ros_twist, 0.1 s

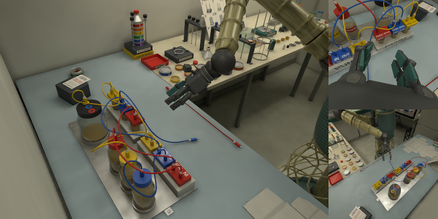R 800 -132 176, 74 -4 -67, -20 -96 -17, 60. Camera 929 621 737, -10 -77 -63, -99 12 1

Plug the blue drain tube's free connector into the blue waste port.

twist: {linear: {x: -0.077, y: 0.088, z: -0.056}, angular: {x: -0.03, y: 1.00, z: 0.25}}
gripper: {position: 0.060}
